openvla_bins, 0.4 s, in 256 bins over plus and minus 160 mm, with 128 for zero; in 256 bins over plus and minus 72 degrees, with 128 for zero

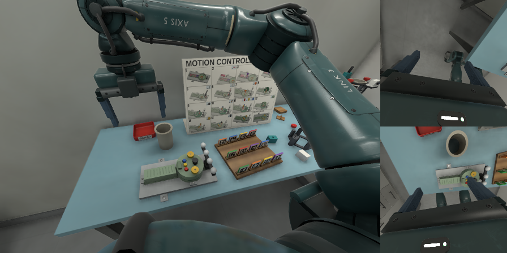R -133 -27 343, 0 76 65, 95 -21 25, 110. L -486 177 246, 9 74 67, 91 -33 25, 110. Base. Head -19 40. Camera 412, 0 -76 -64

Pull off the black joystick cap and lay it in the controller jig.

128 128 128 128 128 128 255 154 127 141 129 131 124 255 128 128 128 128 128
